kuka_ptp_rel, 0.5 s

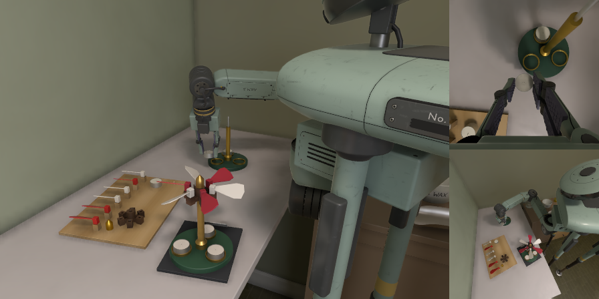R joints 63 109 -75 117 -85 99 103, 682 -65 943, 21 -26 -94, -74 -67 2, 34. Torso joints 589. Base. Camera -108 551 1362, 70 -60 -39, -65 -76 1

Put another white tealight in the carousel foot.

PTP_REL {A1 1.00, A2 -0.99, A3 -5.13, A4 -2.33, A5 -4.02, A6 -1.12, A7 5.36}
GRIP(30.6)
